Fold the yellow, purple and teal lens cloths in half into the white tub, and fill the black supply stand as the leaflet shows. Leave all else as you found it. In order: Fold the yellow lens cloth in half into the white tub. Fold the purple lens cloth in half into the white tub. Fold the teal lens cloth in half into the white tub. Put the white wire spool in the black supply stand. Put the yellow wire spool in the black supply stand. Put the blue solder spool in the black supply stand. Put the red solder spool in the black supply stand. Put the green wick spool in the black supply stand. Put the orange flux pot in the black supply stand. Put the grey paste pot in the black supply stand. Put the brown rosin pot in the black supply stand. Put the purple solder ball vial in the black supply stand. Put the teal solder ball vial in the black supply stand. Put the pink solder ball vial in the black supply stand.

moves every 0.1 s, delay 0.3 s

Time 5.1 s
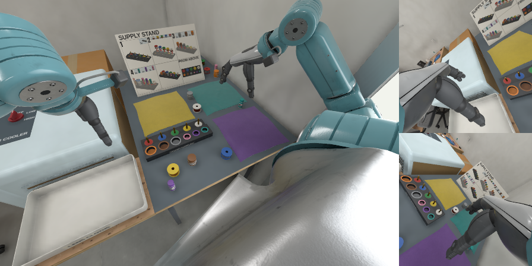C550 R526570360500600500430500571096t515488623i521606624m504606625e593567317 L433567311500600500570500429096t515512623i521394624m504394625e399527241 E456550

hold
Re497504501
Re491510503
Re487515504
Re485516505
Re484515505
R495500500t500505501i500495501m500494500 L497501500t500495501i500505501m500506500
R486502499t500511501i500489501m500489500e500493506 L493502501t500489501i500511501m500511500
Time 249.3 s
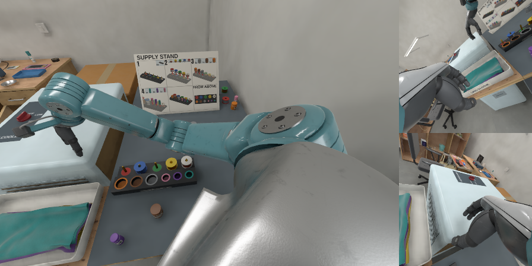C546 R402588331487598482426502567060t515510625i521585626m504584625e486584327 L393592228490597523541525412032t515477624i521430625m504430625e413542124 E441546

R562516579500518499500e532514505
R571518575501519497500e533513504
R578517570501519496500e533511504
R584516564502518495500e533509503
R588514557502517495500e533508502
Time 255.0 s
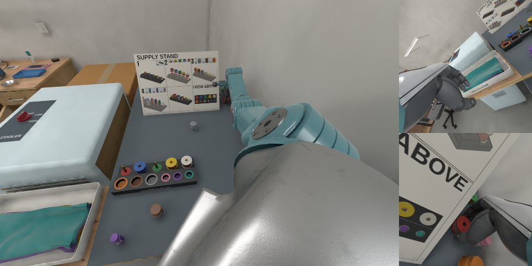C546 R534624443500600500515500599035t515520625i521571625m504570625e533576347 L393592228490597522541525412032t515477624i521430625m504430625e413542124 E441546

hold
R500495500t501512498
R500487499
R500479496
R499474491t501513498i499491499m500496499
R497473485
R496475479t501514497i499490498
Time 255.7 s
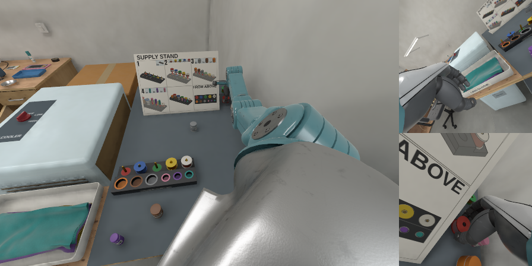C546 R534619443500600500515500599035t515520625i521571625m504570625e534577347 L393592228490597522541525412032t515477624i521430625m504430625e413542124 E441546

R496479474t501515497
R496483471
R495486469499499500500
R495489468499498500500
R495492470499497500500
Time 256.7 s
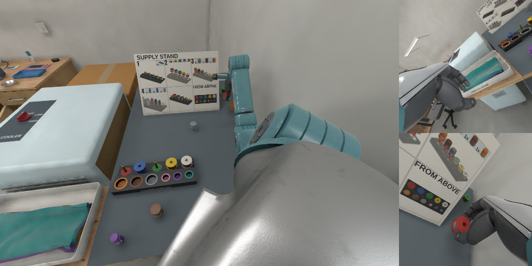C546 R530602416500600500511500599035t515520625i521571626m504570625e536593333 L393592228490597522541525412032t515477624i521430625m504430625e413542124 E441546

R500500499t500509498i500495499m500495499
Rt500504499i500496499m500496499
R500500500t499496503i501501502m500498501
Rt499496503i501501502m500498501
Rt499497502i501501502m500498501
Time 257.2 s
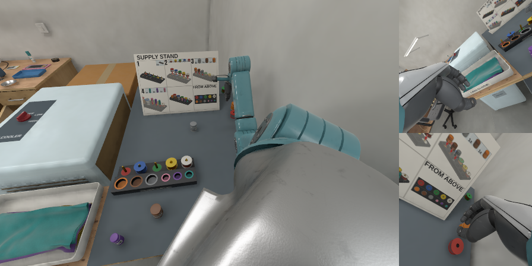C546 R529602414500600499511501599011t516536622i520560623m504564624e536595331 L393592228490597522541525412032t515477624i521430625m504430625e413542124 E441546

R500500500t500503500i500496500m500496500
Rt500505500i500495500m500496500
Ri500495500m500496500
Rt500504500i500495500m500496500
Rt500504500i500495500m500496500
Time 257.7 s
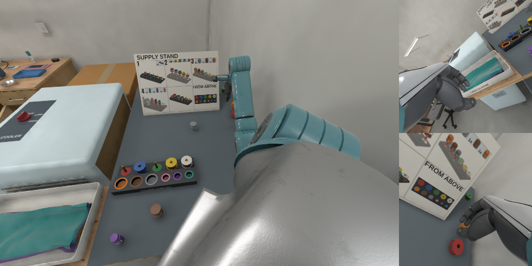C546 R529602414500600499511501599010t515534624i521558625m504560625e537595331 L393592228490597522541525412032t515477624i521430625m504430625e413542124 E441546

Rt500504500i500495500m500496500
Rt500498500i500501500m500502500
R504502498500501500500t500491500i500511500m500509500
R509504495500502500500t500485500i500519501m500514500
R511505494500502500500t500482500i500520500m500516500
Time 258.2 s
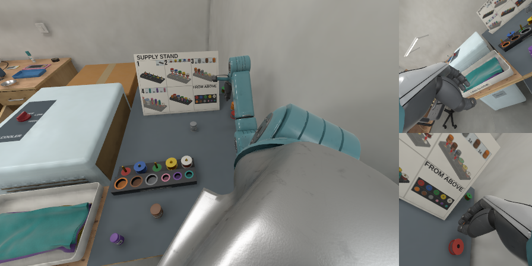C546 R530602414500600499511501599001t515538624i521553626m504556625e537595331 L393592228490597522541525412032t515477624i521430625m504430625e413542124 E441546

R511506494500502500500t500481500i500519499m500518500
R510507494500502500500t500484500i500514499m500515500
R510508495500502500500
R510509495500502500500
R510509496500502500500
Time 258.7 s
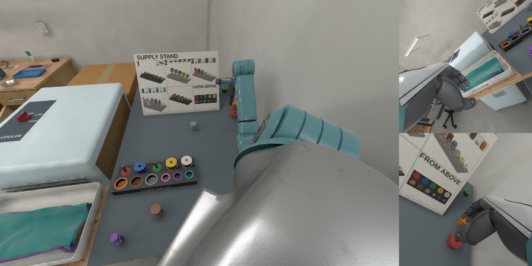C546 R535605411500600500514500599052t515514624i521580625m504580625e538597328 L393592228490597522541525412032t515477624i521430625m504430625e413542124 E441546

R509509497
R508511497500501500500
R507512497
R507512498
R506513499
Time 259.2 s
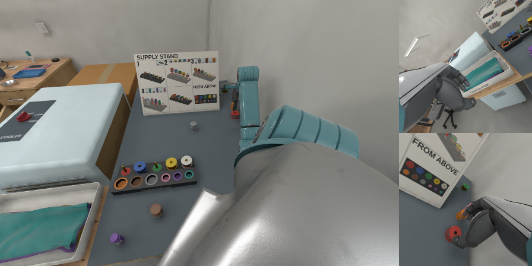C546 R540611409500600500517500599057t515511624i521582625m504583625e540600324 L393592228490597522541525412032t515477624i521430625m504430625e413542124 E441546

R505513500
R503508500
R501503500
hold
hold
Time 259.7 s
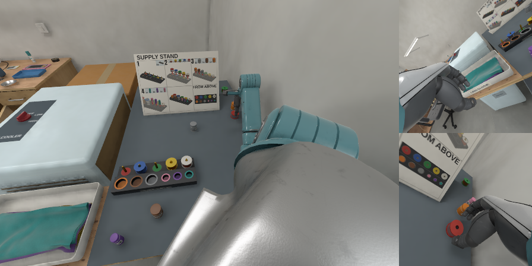C546 R542616408500600500517500599057t515511624i521582625m504583625e541601321 L393592228490597522541525412032t515477624i521430625m504430625e413542124 E441546

R500504500
R500508500
R500510500
R500511500
R500511500
R500511500
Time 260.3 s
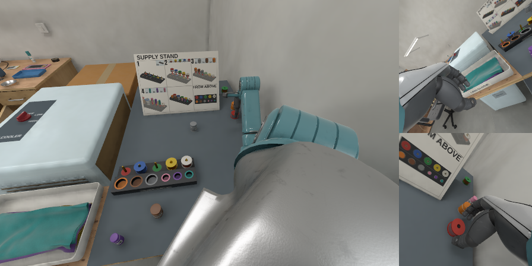C546 R542620408500600500517500599057t515511624i521582625m504583625e540602320 L393592228490597522541525412032t515477624i521430625m504430625e413542124 E441546

R500509500
R500507500
hold
hold
hold
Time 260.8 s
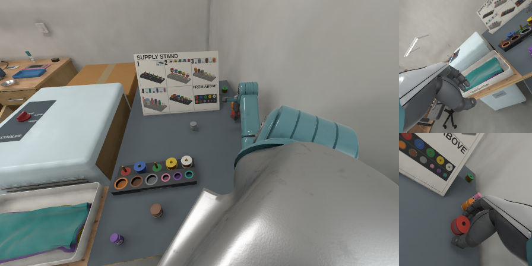C546 R542624408500600500517500599057t515511624i521582625m504583625e540603318 L393592228490597522541525412032t515477624i521430625m504430625e413542124 E441546

R499500500t500507500i500494500m500495500
R498500500t500513500i500489500m500489500
Rt500513500i500488500m500488500
Rt500503500i500496500m500496500
Rt500503500i499498500
Rt500508498i499495499m500500499
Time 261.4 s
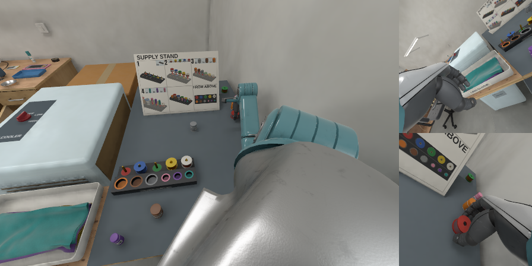C546 R542624408500600500517500599038t515520625i521573625m504574625e540603318 L393592228490597522541525412032t515477624i521430625m504430625e413542124 E441546

Rt501514497i499491498m500497499
hold
Rt501513497i500489498m500495499
hold
hold
hold
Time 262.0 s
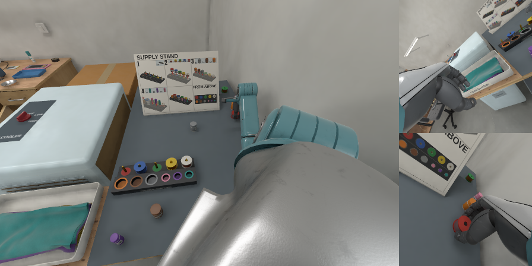C546 R542624408500600500517500599035t515523624i521573625m504573625e540603318 L393592228490597522541525412032t515477624i521430625m504430625e413542124 E441546

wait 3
R500495500
R499490500
R498486500
R497485500
R496484500
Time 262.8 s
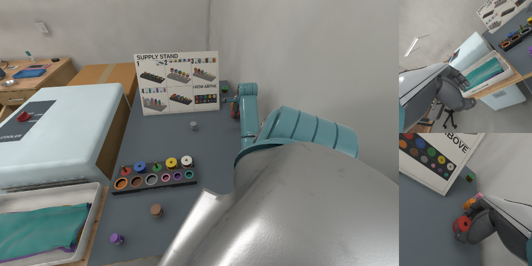C546 R542622408500600500517500599034t515523624i521572625m504572625e540603319 L393592228490597522541525412032t515477624i521430625m504430625e413542124 E441546

R495485500500499500500
R494486500500498500500
R493486501500497500500
R492487501500497500500
R492489501500497500500
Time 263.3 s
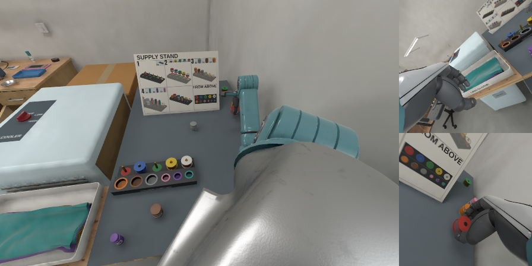C546 R540615408500600500516500599034t515523624i521572625m504572625e540601322 L393592228490597522541525412032t515477624i521430625m504430625e413542124 E441546

R493491500500497500500
R495493501
R497497501500499500500
R499499500
hold
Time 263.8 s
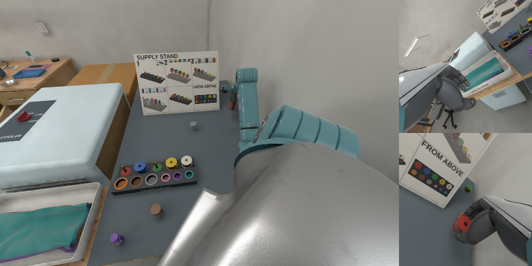C546 R536609409500600500511500599034t515523624i521572625m504572625e539600324 L393592228490597522541525412032t515477624i521430625m504430625e413542124 E441546

hold
hold
R498500500
R493499501500499500500
R486498501500498500500
R479497501500498500500e497498503
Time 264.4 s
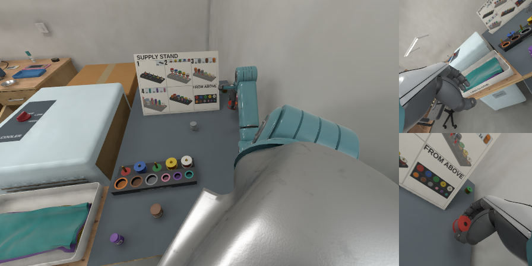C546 R535609409500600500510500599034t515523624i521572625m504572625e539599324 L393592228490597522541525412032t515477624i521430625m504430625e413542124 E441546

R472496501500497500500e497498504
R465495500500496500500e494497506
R458494499500495500500e490496507
R452492497500495500500e489495508
R447491494500494501500e487494509
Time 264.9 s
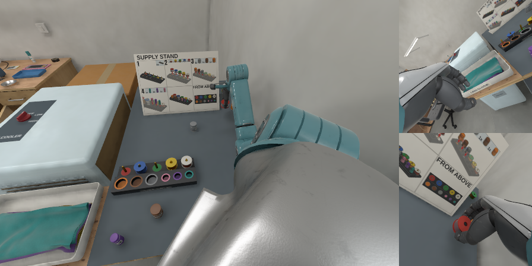C546 R520607409500600500505500600034t515523624i521572625m504572625e537598327 L393592228490597522541525412032t515477624i521430625m504430625e413542124 E441546

R443490491500493501500e485494510
R440489488500493500500e483492511
R437488484500493500500e481491511
R435488479500492501500e479490511
R434488474500491501500e478489510
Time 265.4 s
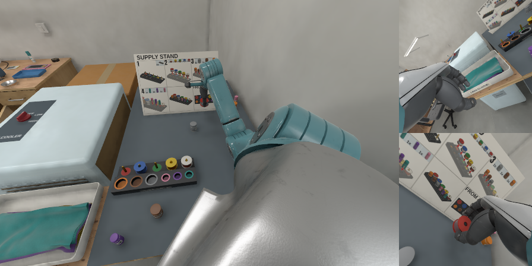C546 R494602405501600500494500600034t515523624i521572625m504572625e529595332 L393592228490597522541525412032t515477624i521430625m504430625e413542124 E441546

R434488468499491501500e476488510
R435488463499491501500e474487509
R436489457500491501500t502513498e473487507
R439491452500491501500e472487504
R444493448499492501500e473487503
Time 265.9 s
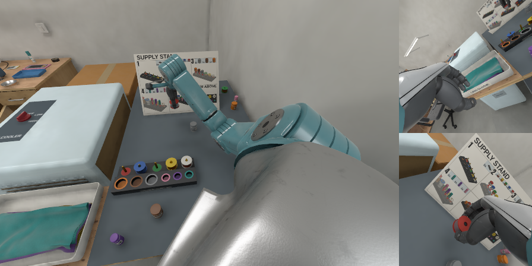C546 R456595388501600500478500597034t515523624i521572625m504572625e517589337 L393592228490597522541525412032t515477624i521430625m504430625e413542124 E441546

R449496444499492501500e474487502
R456500442499492501500e476488500
R464504441499492500500e479489499
R472508443499493500500e483490499
R480512447499495501500e487491500
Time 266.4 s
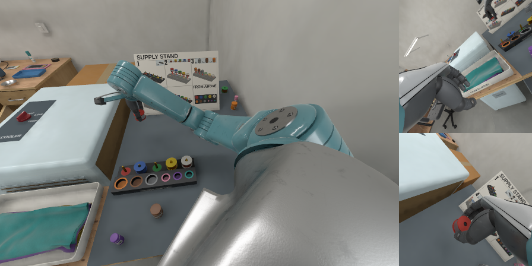C546 R429593359500600501464500593034t515522624i521572625m504572625e502582338 L393592228490597522541525412032t515477624i521430625m504430625e413542124 E441546

R488515453499497501500e490492501
R494516460499497500500e493492502
R499517466e496492503
R503517473e499492504
R506516479e501493505
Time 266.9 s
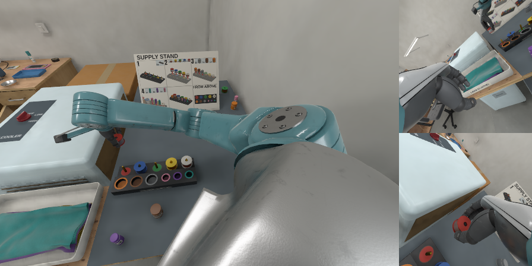C546 R421600335500600501457500590034t515522624i521572625m504572625e495577338 L393592228490597522541525412032t515477624i521430625m504430625e413542124 E441546

R506514484e501494505
R506512488e501495504
R506509492e502496504
R505506495e502497503
R503504497e501498501
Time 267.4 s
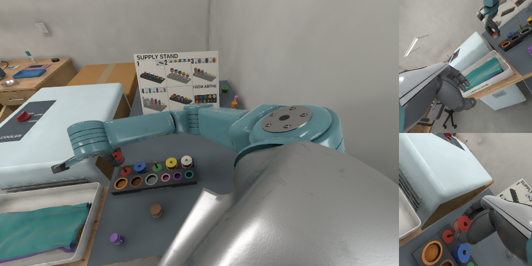C546 R424608324500600500457500590034t515522624i521572625m504572625e495574341 L393592228490597522541525412032t515477624i521430625m504430625e413542124 E441546

hold
hold
hold
R500500501
R501501501
R501503501
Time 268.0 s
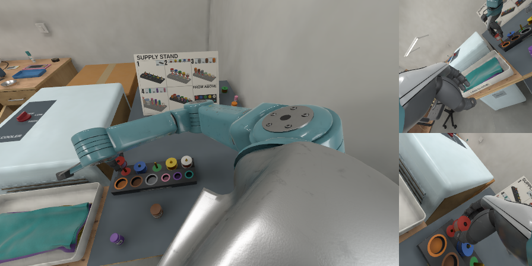C546 R425610323500600500456500590034t515522624i521572625m504572625e496573341 L393593228490597522541525412032t515477624i521430625m504430625e413542124 E441546

R500505501
R500507500
R500508500
R500509500
R500510500
